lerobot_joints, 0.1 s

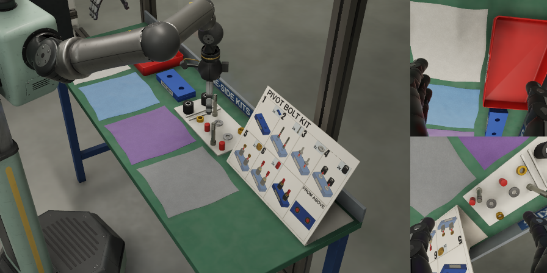R joints 141 60 -142 105 -78 20 81, 482 -429 217, 0 1 -100, 72 70 1, 122, tips 0 -71 145, 23 102 129, 0 69 147, -23 102 129. L joints 121 36 -127 84 -76 27 -58, 597 301 221, -1 0 -100, 98 -20 -1, 126, tips 0 76 145, 23 -74 147, 0 -74 147, -23 -74 147. Torso joints 742. Base. Camera -494 -1448 1224, 52 56 -64, 73 -68 0
{"right_j1.pos": 140.7, "right_j2.pos": 60.4, "right_j3.pos": -142.3, "right_j4.pos": 104.9, "right_j5.pos": -78.1, "right_j6.pos": 20.3, "right_j7.pos": 81.4, "right_grip.pos": 97, "right_thumb_x.pos": 0.0, "right_thumb_y.pos": -71.1, "right_thumb_z.pos": 145.4, "right_index_x.pos": 23.0, "right_index_y.pos": 102.2, "right_index_z.pos": 129.2, "right_middle_x.pos": 0.0, "right_middle_y.pos": 68.6, "right_middle_z.pos": 147.0, "right_ring_x.pos": -23.0, "right_ring_y.pos": 102.2, "right_ring_z.pos": 129.2, "left_j1.pos": 121.4, "left_j2.pos": 36.0, "left_j3.pos": -126.9, "left_j4.pos": 84.2, "left_j5.pos": -75.6, "left_j6.pos": 26.7, "left_j7.pos": -58.3, "left_grip.pos": 100, "left_thumb_x.pos": 0.0, "left_thumb_y.pos": 75.7, "left_thumb_z.pos": 144.9, "left_index_x.pos": 23.0, "left_index_y.pos": -74.0, "left_index_z.pos": 146.6, "left_middle_x.pos": 0.0, "left_middle_y.pos": -74.0, "left_middle_z.pos": 146.6, "left_ring_x.pos": -23.0, "left_ring_y.pos": -74.0, "left_ring_z.pos": 146.6, "t1.pos": 741.6, "forward.pos": 0.0, "left.pos": 0.0, "turn_left.pos": 0.0}

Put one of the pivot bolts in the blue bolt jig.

{"right_j1.pos": 140.1, "right_j2.pos": 60.6, "right_j3.pos": -142.4, "right_j4.pos": 104.6, "right_j5.pos": -77.7, "right_j6.pos": 19.9, "right_j7.pos": 81.7, "right_grip.pos": 83, "right_thumb_x.pos": 0.0, "right_thumb_y.pos": -61.1, "right_thumb_z.pos": 145.3, "right_index_x.pos": 23.0, "right_index_y.pos": 102.3, "right_index_z.pos": 129.1, "right_middle_x.pos": 0.0, "right_middle_y.pos": 59.1, "right_middle_z.pos": 147.0, "right_ring_x.pos": -23.0, "right_ring_y.pos": 102.3, "right_ring_z.pos": 129.1, "left_j1.pos": 121.4, "left_j2.pos": 36.0, "left_j3.pos": -126.9, "left_j4.pos": 84.2, "left_j5.pos": -75.6, "left_j6.pos": 26.7, "left_j7.pos": -58.3, "left_grip.pos": 100, "left_thumb_x.pos": 0.0, "left_thumb_y.pos": 75.7, "left_thumb_z.pos": 144.9, "left_index_x.pos": 23.0, "left_index_y.pos": -74.0, "left_index_z.pos": 146.6, "left_middle_x.pos": 0.0, "left_middle_y.pos": -74.0, "left_middle_z.pos": 146.6, "left_ring_x.pos": -23.0, "left_ring_y.pos": -74.0, "left_ring_z.pos": 146.6, "t1.pos": 741.6, "forward.pos": 0.0, "left.pos": 0.0, "turn_left.pos": 0.0}
